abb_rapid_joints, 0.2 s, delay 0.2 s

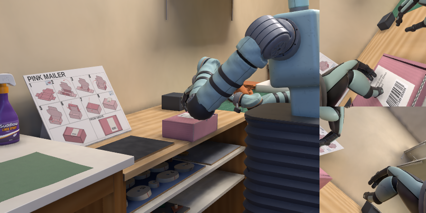R joints 2 43 -35 117 -64 -53 124, 468 -233 871, 88 5 -47, 47 -5 88, 20, tips 13 23 105, 18 55 105, 4 56 105. L joints 48 11 -49 103 47 -112 88, 460 -49 858, 1 0 -100, -97 25 -1, 28, tips 13 -19 105, 18 -60 106, 4 -60 105. Torso joints 240. Base. Camera -341 1462 1196, 52 -83 -19, -85 -53 0
T_ROB_R: MoveAbsJ [1.9,42.7,-35.0,116.5,-64.0,-52.9,124.3], vmax, fine, tool0;
T_ROB_R: g_MoveTo 20.3;
T_ROB_R: Set_thumb [12.6,22.6,104.5];
T_ROB_R: Set_index [18.1,55.4,105.3];
T_ROB_R: Set_middle [3.7,55.5,105.0];
T_ROB_L: MoveAbsJ [48.0,11.2,-48.8,103.0,47.2,-112.4,88.2], vmax, fine, tool0;
T_ROB_L: g_MoveTo 28.2;
T_ROB_L: Set_thumb [13.1,-18.8,105.0];
T_ROB_L: Set_index [17.9,-59.6,105.6];
T_ROB_L: Set_middle [3.6,-59.6,105.2];
Set_torso [239.8];
Set_base [0.0,0.0,0.0];

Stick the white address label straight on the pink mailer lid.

T_ROB_R: MoveAbsJ [2.0,42.7,-35.0,116.3,-64.1,-52.9,124.4], vmax, fine, tool0;
T_ROB_R: g_MoveTo 20.8;
T_ROB_R: Set_thumb [12.5,22.6,104.6];
T_ROB_R: Set_index [18.0,55.2,105.6];
T_ROB_R: Set_middle [3.8,56.1,105.8];
T_ROB_L: MoveAbsJ [48.9,11.9,-53.4,100.1,45.0,-110.3,94.0], vmax, fine, tool0;
T_ROB_L: g_MoveTo 28.5;
T_ROB_L: Set_thumb [13.5,-18.2,104.5];
T_ROB_L: Set_index [17.9,-60.1,104.9];
T_ROB_L: Set_middle [3.6,-59.7,105.2];
Set_base [0.0,-0.1,0.0];
